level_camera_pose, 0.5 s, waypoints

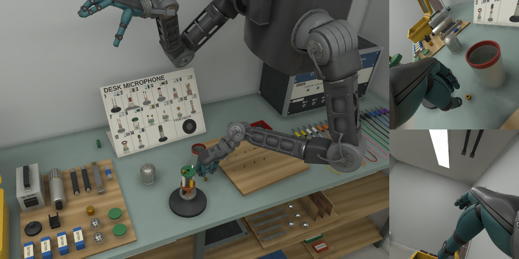R -251 380 926, -57 57 -59, -59 -79 -19, 96, tips 15 -12 123, 21 106 124, 4 106 125, -13 107 122. L 67 950 942, 0 100 0, 98 0 21, 18, tips 15 -30 125, 24 -64 126, 6 -64 125, -10 -41 66. Base. Camera 1009, 1 62 78, 100 -2 0
R437595482443557441441421481096t500500500i500500500m500500500r500500500 L517738486500600500598500521018t500500500i500500500m500500500r500500500 B500500500

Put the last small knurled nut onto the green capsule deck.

L516748488499600501597501526019t501500500
